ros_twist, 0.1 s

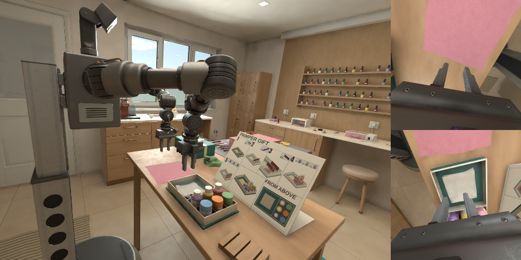R 377 -346 127, 0 0 -100, 100 0 0, 35. L 418 -32 103, 0 0 -100, -100 -3 0, 36. Base. Camera -50 -936 466, 59 78 -22, 80 -59 8

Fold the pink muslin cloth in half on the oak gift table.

right_twist: {linear: {x: 0.022, y: 0.137, z: -0.021}, angular: {x: 0.00, y: 0.00, z: -0.10}}
right_gripper: {position: 0.035}
left_twist: {linear: {x: 0.001, y: -0.008, z: -0.057}, angular: {x: 0.00, y: 0.00, z: -0.14}}
left_gripper: {position: 0.036}
cmd_vel: {linear: {x: 0.000, y: 0.000}, angular: {z: 0.00}}
